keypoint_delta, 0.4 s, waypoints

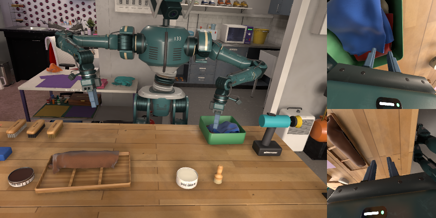R -290 431 937, 18 97 -16, -3 17 98, 30. L 289 529 970, -6 99 -16, -34 -17 -92, 33. Base. Camera 604, 2 43 90, 100 -6 0

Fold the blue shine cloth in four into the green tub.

R500500500 L501524495499499501499499501 B500500500
